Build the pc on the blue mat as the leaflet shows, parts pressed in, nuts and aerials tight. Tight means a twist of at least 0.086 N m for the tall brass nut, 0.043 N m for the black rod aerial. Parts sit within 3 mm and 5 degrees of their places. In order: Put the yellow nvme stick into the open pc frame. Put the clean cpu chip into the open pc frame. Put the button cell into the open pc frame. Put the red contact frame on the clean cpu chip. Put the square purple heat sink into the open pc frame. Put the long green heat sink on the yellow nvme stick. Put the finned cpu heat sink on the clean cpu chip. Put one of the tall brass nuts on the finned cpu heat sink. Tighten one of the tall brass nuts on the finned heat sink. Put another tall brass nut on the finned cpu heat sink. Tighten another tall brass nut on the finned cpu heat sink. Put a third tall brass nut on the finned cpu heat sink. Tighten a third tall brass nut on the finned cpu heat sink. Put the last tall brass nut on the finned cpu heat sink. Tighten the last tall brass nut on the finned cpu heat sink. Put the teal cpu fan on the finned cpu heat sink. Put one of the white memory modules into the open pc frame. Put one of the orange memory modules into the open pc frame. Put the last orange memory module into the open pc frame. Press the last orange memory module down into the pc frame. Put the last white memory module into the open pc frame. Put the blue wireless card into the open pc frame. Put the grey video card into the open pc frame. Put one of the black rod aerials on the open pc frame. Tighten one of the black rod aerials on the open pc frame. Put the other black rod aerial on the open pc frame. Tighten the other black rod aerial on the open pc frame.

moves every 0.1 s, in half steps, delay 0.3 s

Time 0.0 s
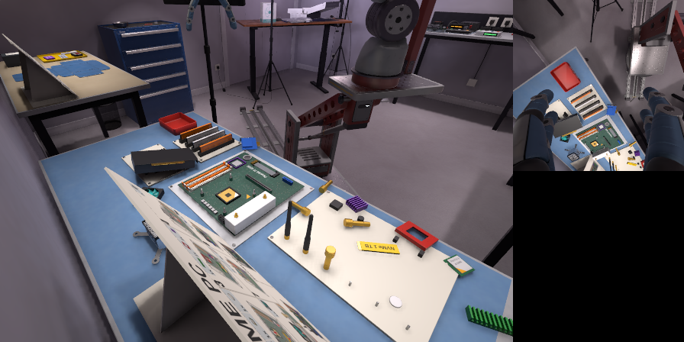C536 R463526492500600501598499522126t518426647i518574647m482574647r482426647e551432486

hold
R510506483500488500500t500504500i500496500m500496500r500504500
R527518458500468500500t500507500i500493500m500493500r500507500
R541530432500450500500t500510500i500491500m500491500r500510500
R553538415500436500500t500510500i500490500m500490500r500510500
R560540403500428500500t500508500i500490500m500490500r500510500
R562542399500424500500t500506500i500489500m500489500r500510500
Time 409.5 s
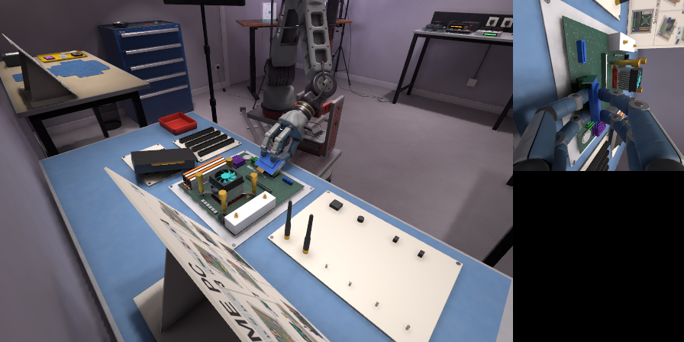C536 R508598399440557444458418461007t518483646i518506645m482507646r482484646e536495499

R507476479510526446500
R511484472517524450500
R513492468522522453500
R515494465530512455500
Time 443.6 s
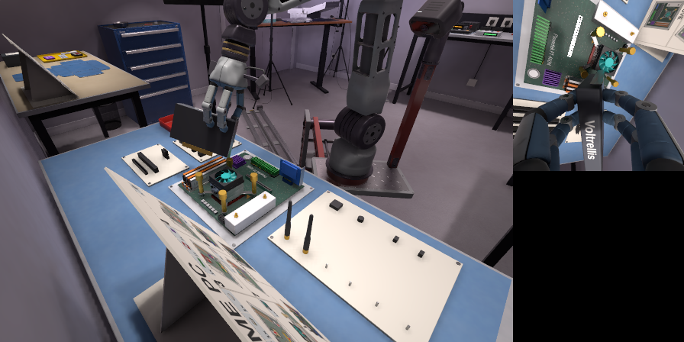C536 R480568387475595479463471412024t518471645i518511643m482511643r482470646e578494442

R585536456520530472500
R555564472519538474500
R531572483515532481500
R518560489510520490500
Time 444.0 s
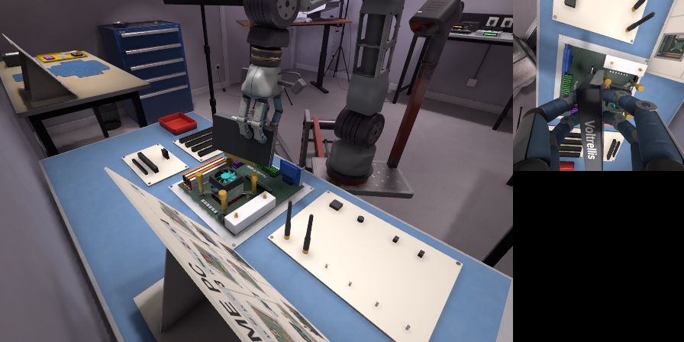C536 R502570376492600496445493417024t518471645i518511643m482511643r482471646e579494440

R512534495505510496500
R505514499
hold
hold
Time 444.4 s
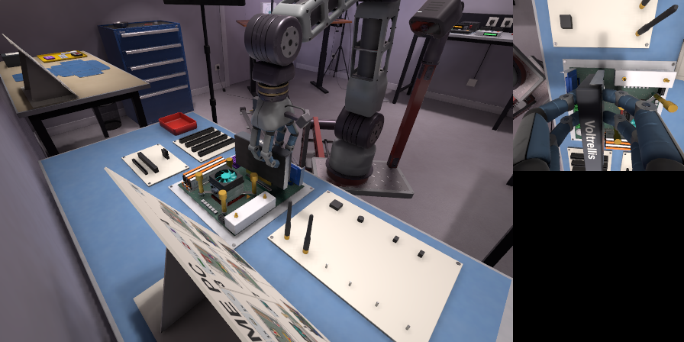C536 R509583373504600506429507430024t518471645i518511643m482511643r482471646e572496432

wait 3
R500498500503500502500
R497502501509502505500i500475486r500534486
R496506500513504510500
R496508500511504509500
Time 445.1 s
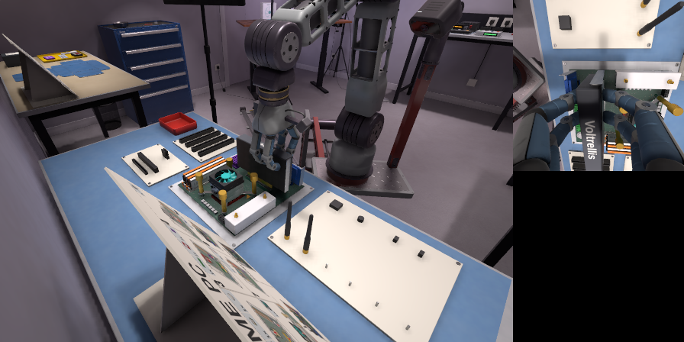C536 R509584373504600506429507430024t518471645i518511643m482511643r482471646e572496432

R500510500
R500510500
R500508500
hold
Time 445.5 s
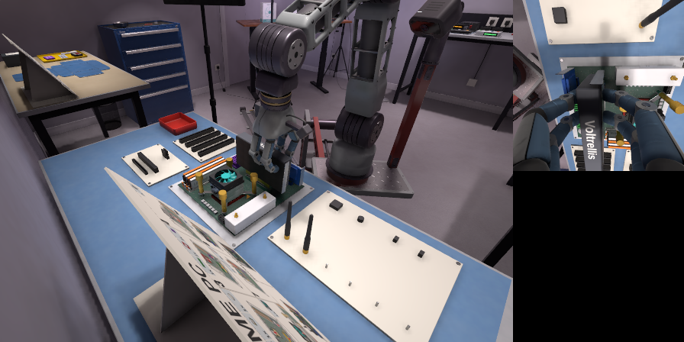C536 R508585373500599513427509432024t518471645i518511643m482511643r482471646e571496430

hold
hold
R501498498
R505498496
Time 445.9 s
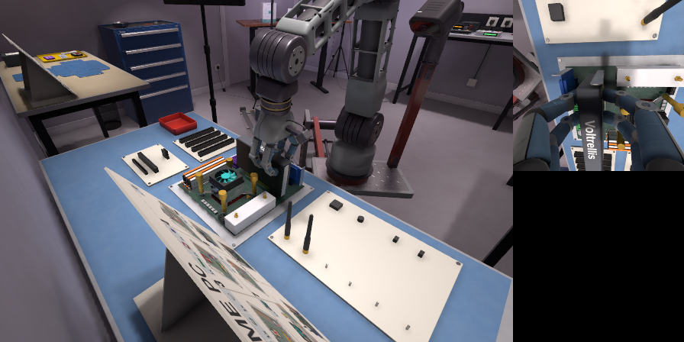C536 R508588373500599513427509432024t518471645i518511643m482511643r482471646e571497429

R504498498500498500500
R499498502495498497500
R494498506494500494500
R493500505496500495500
R496502502
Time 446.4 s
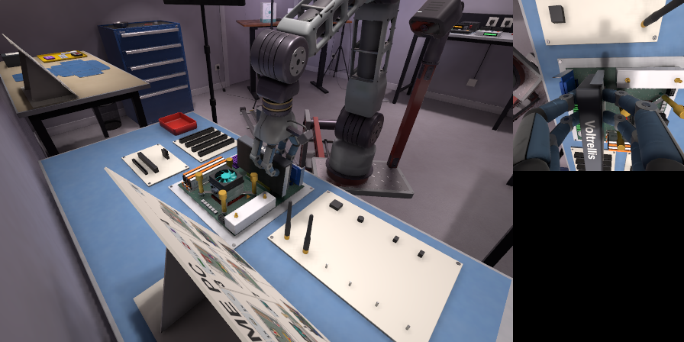C536 R509588373500599513427509432024t518471645i518511643m482511643r482471646e571497429

R498506503
R499508502500500500500
R500512500
R500516500
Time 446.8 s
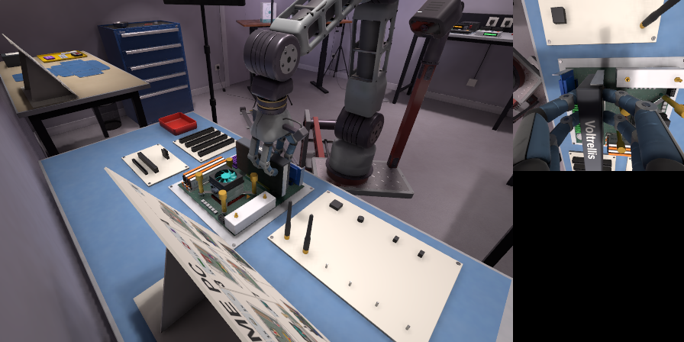C536 R508588374503599509428509432024t518471645i518511643m482511643r482471646e570497430

R500520500
R499524502i500476487m500475486
R499528502i500475486r500534487
R499528502
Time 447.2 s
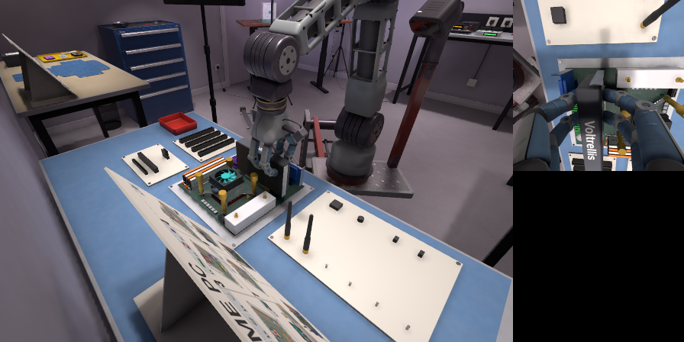C536 R508589374504600509427509432024t518471645i518511643m482511643r482471645e570497430

hold
hold
R499514502t500512497i500486494m500486494r500520495
R499502502t500501500i500498500m500498500r500502500
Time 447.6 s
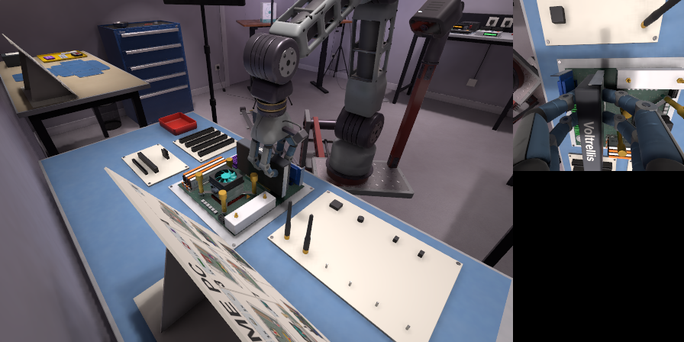C536 R508589374504599509427509432024t518470645i518510642m482510642r482470645e570497429

R499500502499500502500t500499500i500500501m500500501r500500501
R499498502i500500499m500500499r500499500
R501488503t500500499i500500499m500500499
R501474503t500499500i500500499m500500499
R500458500t500496500i500503500m500503500r500497500
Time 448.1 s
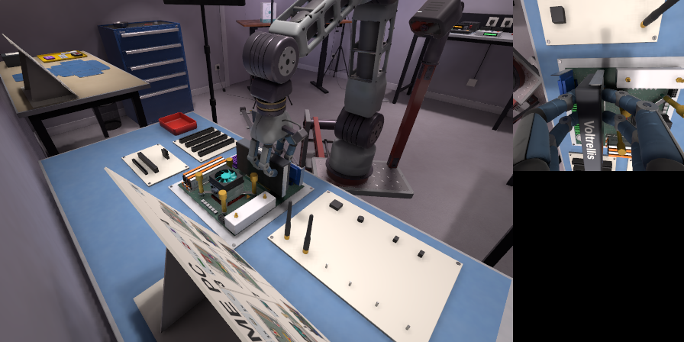C536 R508589374504599509427509432027t518468645i518512643m482512643r482468646e570497430

R500456500t500492501i500515502m500515502r500492500
R500472500t500493501i500522503m500522503r500492501
R500490500i500520503m500520503
Rt500499500r500499500
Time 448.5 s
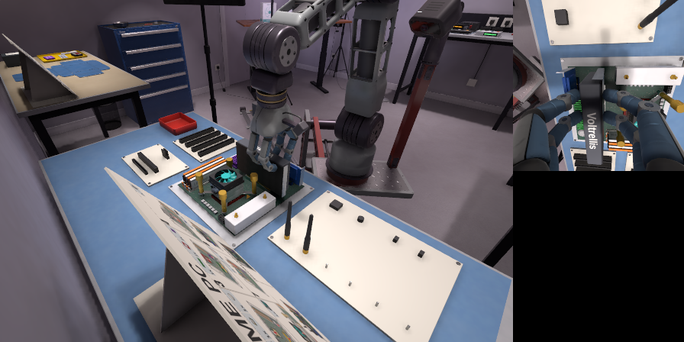C536 R508584374503600509427509432031t518467645i518514643m482514643r482467646e571496431

Rt500501501r500501500
Rt500502500r500502500
Rt500502500r500502500
R500498496i500498500m500498500
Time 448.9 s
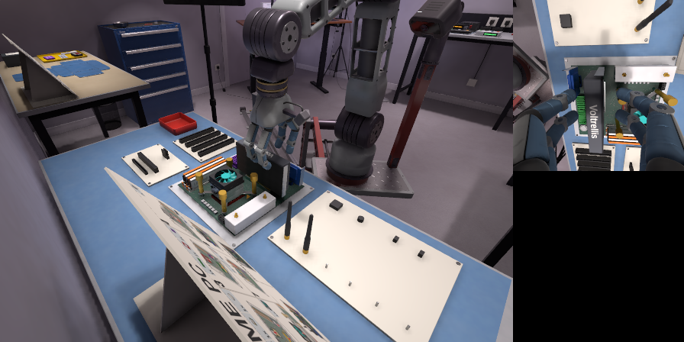C536 R508580374503600509427509432059t518460646i518535646m482535647r482460647e572496432

R502486476497496501500t500504500i500495500m500495500r500504500
R507476451496494500500t500508500i500491500m500491500r500508500
R511480424493490501500t500510500i500489500m500489500r500510500
R513494401492488502500t500511500i500489500m500488500r500511500
R514500400492488502500t500511500i500489500m500488500r500512500
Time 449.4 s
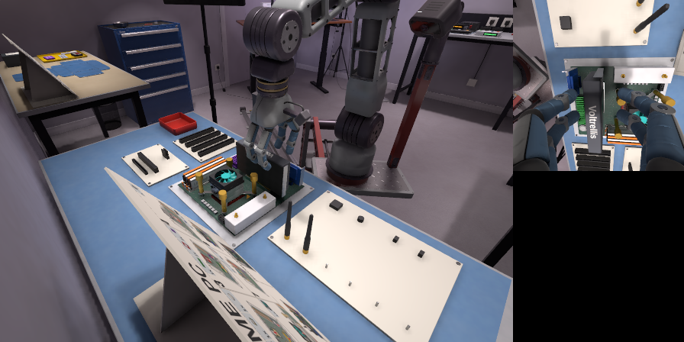C536 R508579372503600509428508431056t518463646i518535646m482535647r482463646e571496431

R513502408492488502500t500510500i500495500m500495500r500511500
R509508427492492502500t500504500i500495500m500496500r500505500
R507514447495496501500i500499500
R504508472497498501500t500506498i500489497m500488496r500510497
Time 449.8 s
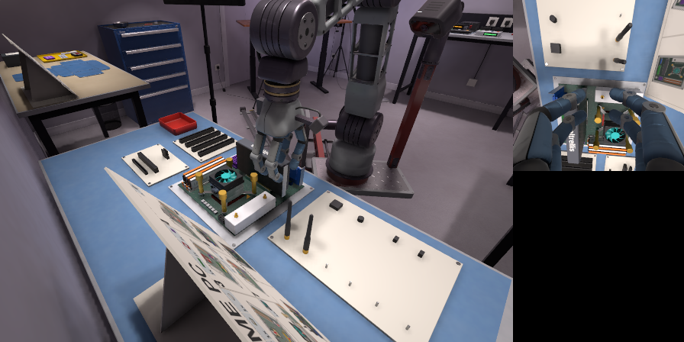C536 R511576353502600504434504425030t518476646i518522646m482522647r482475647e568498423

Rt500501500i500499500m500499500r500501500
R500500500t500505499i500493498m500492498r500508498
Rt500499501i500503501m500504501r500497501
Ri500503501m500504501
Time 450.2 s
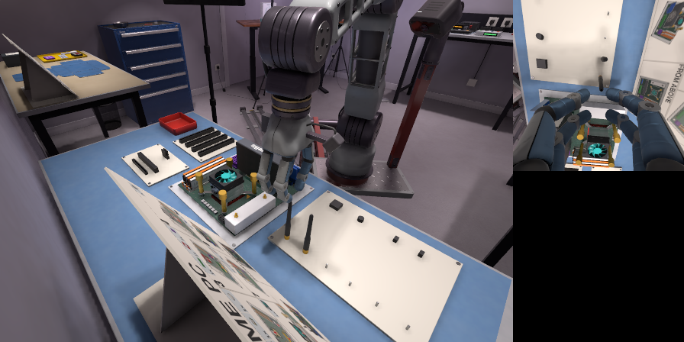C536 R512578341500600501437501422019t518482646i518517646m482516646r482482646e566501416

hold
hold
R497514498
R493526496
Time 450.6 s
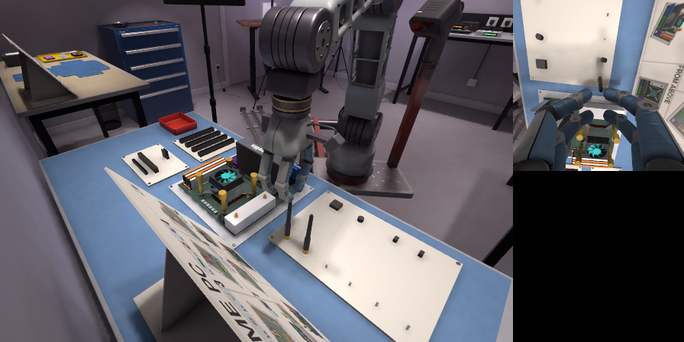C536 R512578341500600500437500422017t518483646i518516646m482516646r482484646e566501416

R494528499
R497522501499500502500
R500518500
R501516498
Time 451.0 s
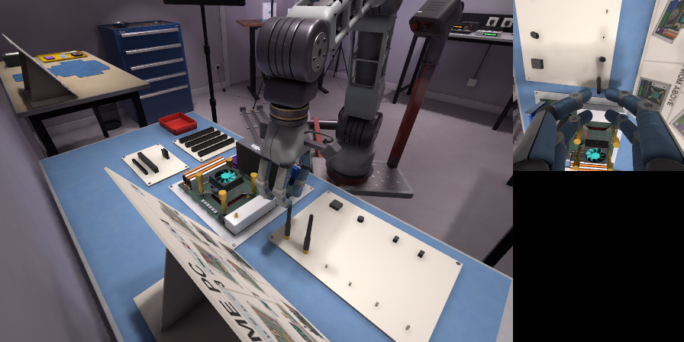C536 R511582341500600500437500422018t518483646i518517646m482517646r482483646e565501415

hold
R500504500
hold
hold
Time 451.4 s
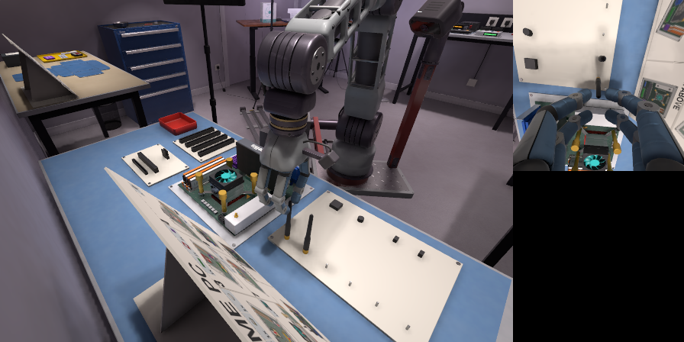C536 R511585341500600500437500422018t518483646i518517646m482517646r482483646e565501415

Rt500501500i500499500m500499500r500501500
Rt500504500i500496500m500495500r500504500
hold
Rt500504500i500496500m500495500r500504500
Rt500504500i500496500m500495500r500504500
Rt500504500i500496500m500495500r500504500
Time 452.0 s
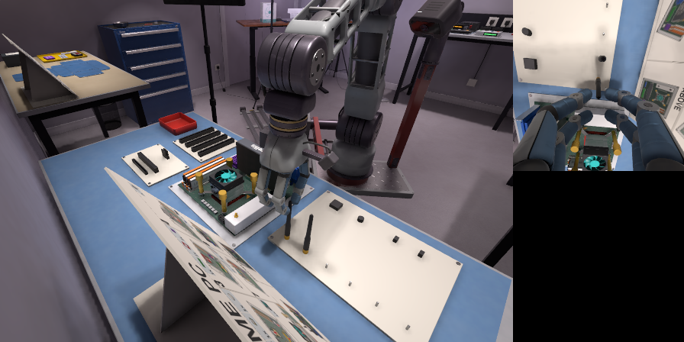C536 R511586341500600500437500422015t518485646i518516646m482516647r482484646e565501415

Rt500504500i500496500m500495500r500504500
Rt500500501i500500501m500495500r500504500
Rt500499500m500496500r500504500
R500500500m500497500r500504501
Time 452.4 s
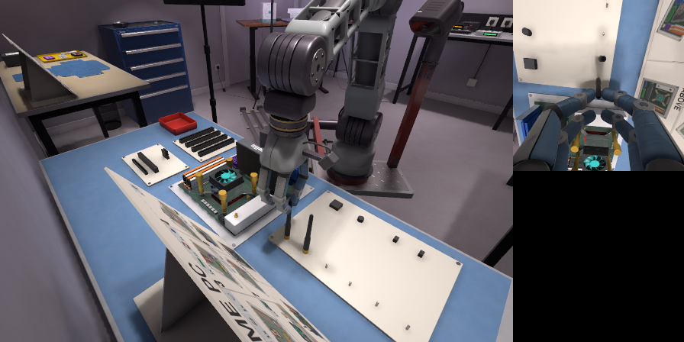C536 R511586341500600500437500422006t518490646i518512646m482510647r482489646e565501415

Rt500503499i500497499m500498499r500501500
Rt500508497i500490496m500491496r500507496
Rt500512495i500483492m500485492r500514492
Rt500513494i500480490m500482490r500517491
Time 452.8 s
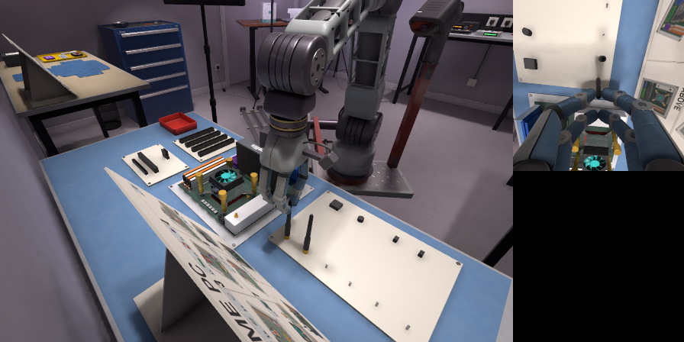C536 R511585341500600500437500422007t518489647i518512647m482506647r482492647e565501415

hold
Ri500481491
hold
hold
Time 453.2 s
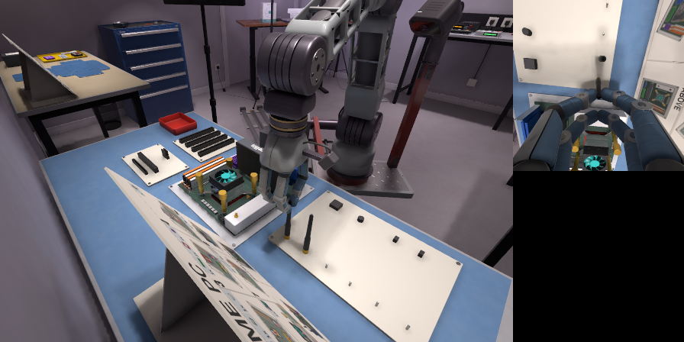C536 R511586341500600500437500422002t518492646i518510646m482504646r482493646e565501415

R496472500500492500500
R490448501500480500500
R488448500500450500500
R491464500500420500500
R490472501500404500500
R487476502499398502500
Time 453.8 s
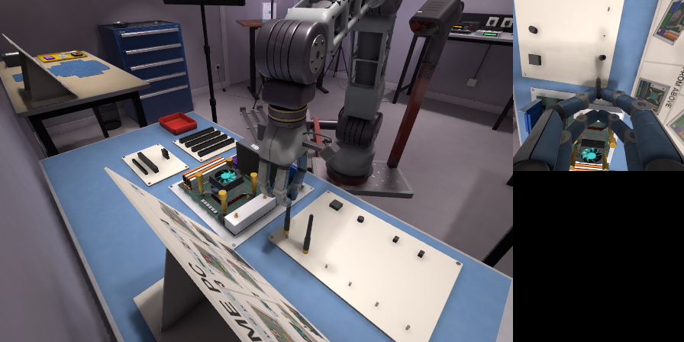C536 R510580341500600500442500418002t518492646i518510646m482504646r482493646e565501416

R481482501499396502500
R477486501502398501500
R472494500502398501500
R469498501499396502500
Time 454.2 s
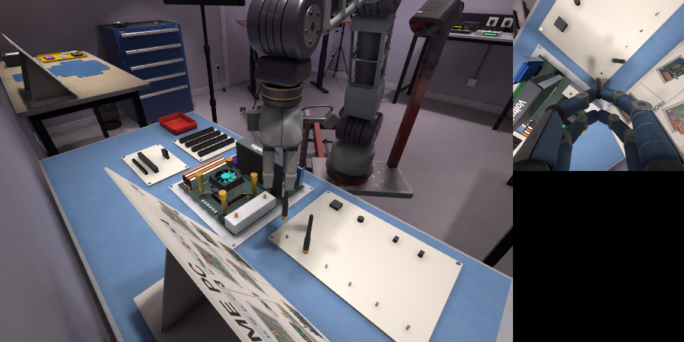C536 R508573341500600499505499400002t518492646i518510646m482504646r482493646e564501416

R467500502499396502500
R467500502499396502500
R467502502502396501500
R467502502501398503500
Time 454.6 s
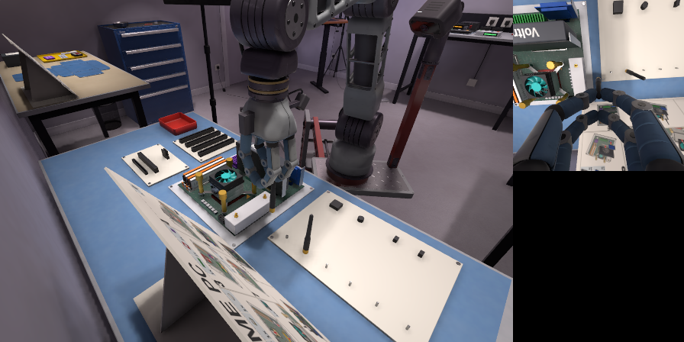C536 R502571341500600500572500431002t518492646i518510646m482504646r482493646e561502414

R468502500499406502500
R471500502500414500500
R477502501502430501500
R483500502499450502500
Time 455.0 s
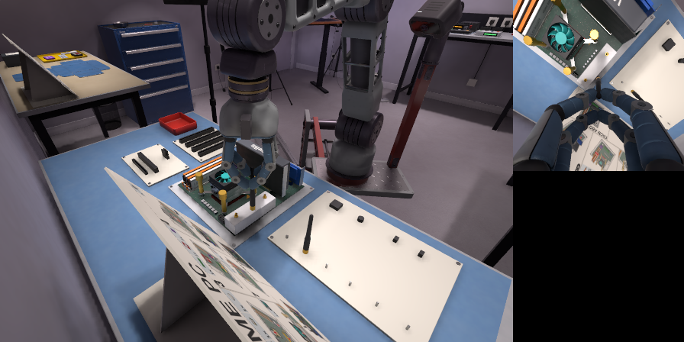C536 R495572342500600500600500500002t518492646i518510646m482504646r482493646e557504412

R491500500499474502500
R497500501500490500500
hold
hold
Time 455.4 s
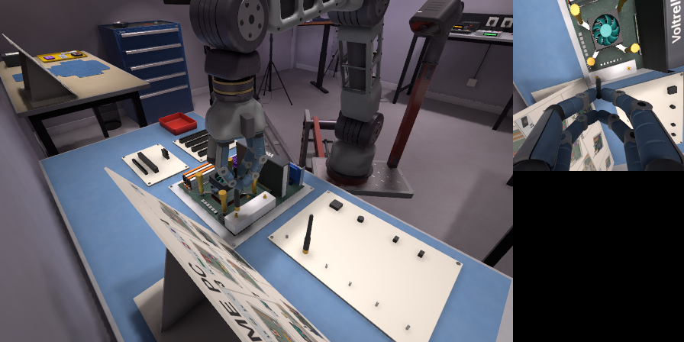C536 R490572342500600500587500550002t518492646i518510646m482504646r482493646e554506411

hold
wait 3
R499502497501500498500
R499506497
hold
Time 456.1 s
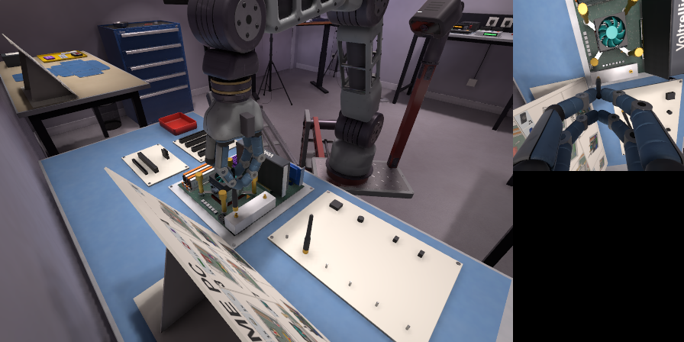C536 R489572342500600500584500553002t518492646i518510646m482504646r482493646e554506411

R500506500502500501500
R500510500
R500512500
R500510500
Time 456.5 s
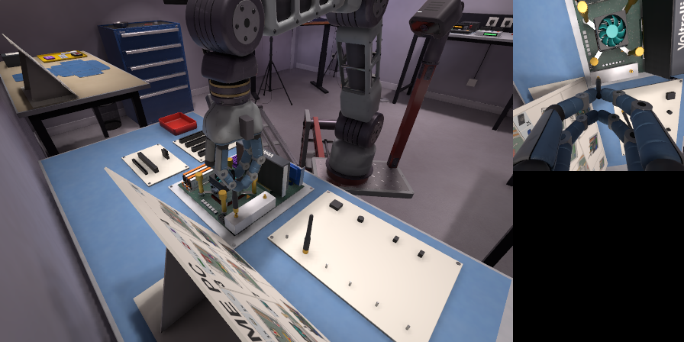C536 R489572342501600500584499553002t518492646i518510646m482504646r482493646e553507410

R500512500
R502512501
R500500500t500513494i500482492
hold
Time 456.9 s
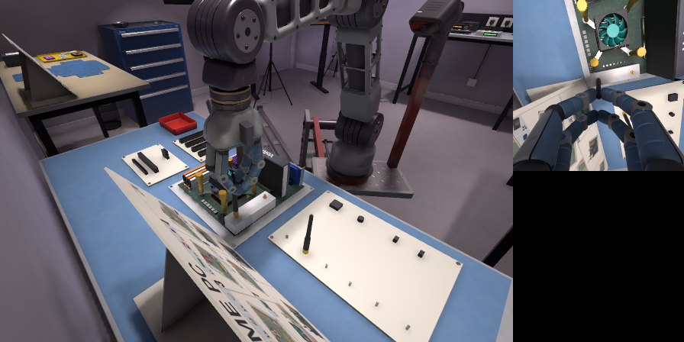C536 R489575342500600501584499553002t518492646i518510646m482504646r482493646e553507410

R499500502
hold
hold
hold
R499500502498516499500
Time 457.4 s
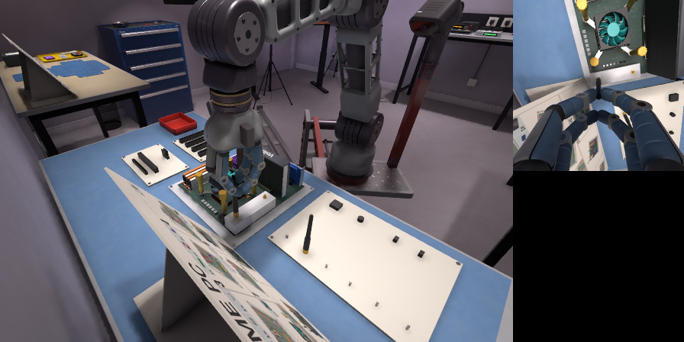C536 R489575341500600501584499554002t518492646i518510647m482504646r482493646e553507409

R496500502497536501500i500481491m500482490r500518491
R490500501500568500500t500514493
R486500501501596498500
R483500502501608498500
R484500504500610500500
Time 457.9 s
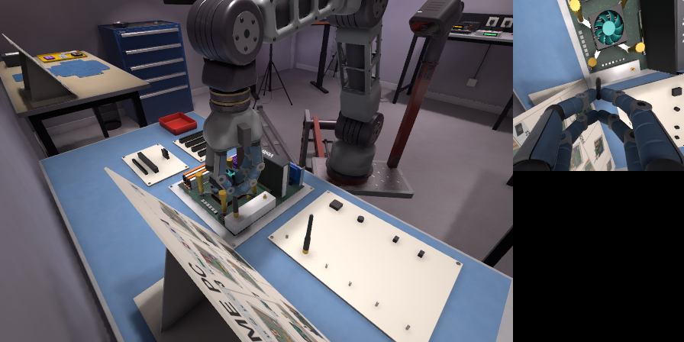C536 R489575341500600500590500543002t518492646i518509646m482504646r482493646e553507410

R483500509500612500500
R484500512501612498500
R488500514501612498500
R491500516501612498500
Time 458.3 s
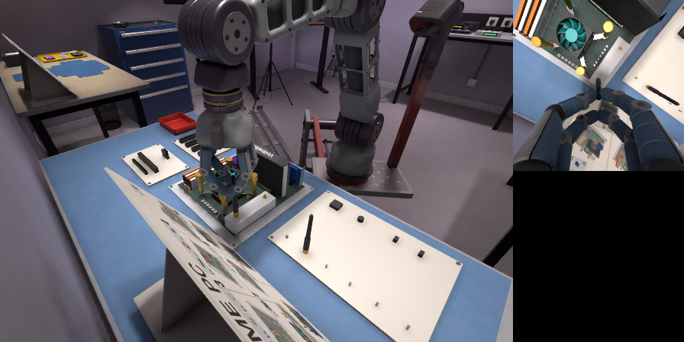C536 R486575341500600500596500471001t517492646i518509647m482504646r482493646e551508409

R494500519501612498500
R496500519501612498500
R499500518501610498500
R503500518503610499500
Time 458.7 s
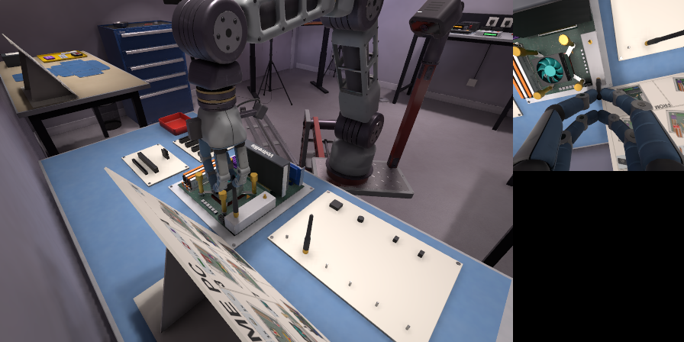C536 R483575344500600499544499410001t518492646i518510647m482504646r482493646e550508410

R506500517502610501500
R510500515500610500500
R511500513501610498500t501512494i499480491
R513500510501610498500i499480491
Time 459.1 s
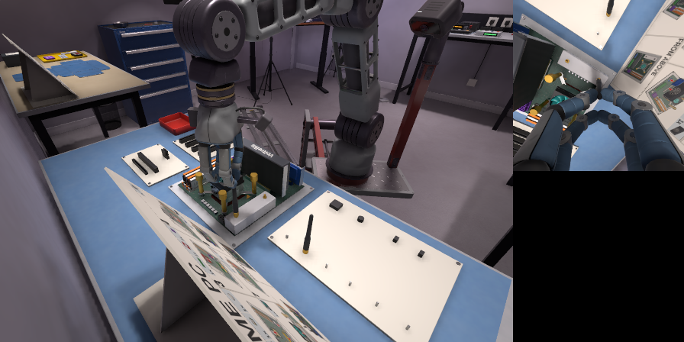C536 R483575347501600500465500406002t518493646i518511647m482504646r482493646e551507412

R515500506501610498500i499480490
R516500504501610498500i499480490
R515500502501610498500i499480490
R515500497500612500500t500513493i499480491
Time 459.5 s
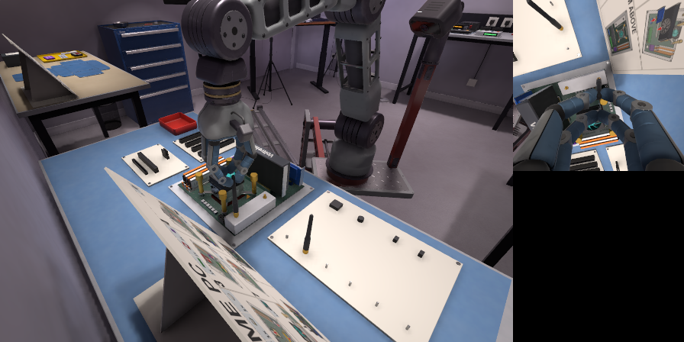C536 R486575349500600500408500461002t518492646i518510647m482504646r482493646e553505414

R515500495502612501500i499481491
R512498491501610498500
R509498489501610498500
R507500488501610498500
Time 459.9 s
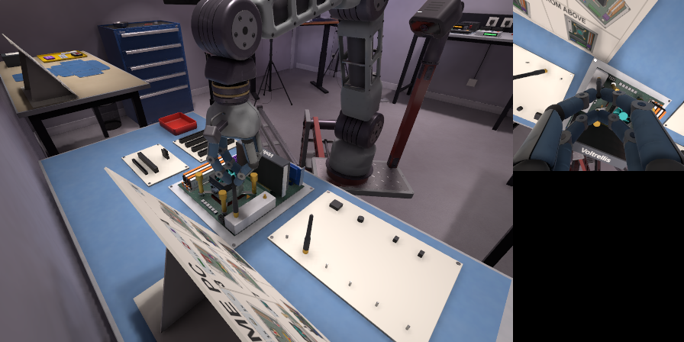C536 R489576349500600499408501540002t519492646i518510646m482504646r482493646e556504415

R503500486501610498500t500515493i499483492
R502500485500612500500
R497500485500612500500
R494500487501604498500
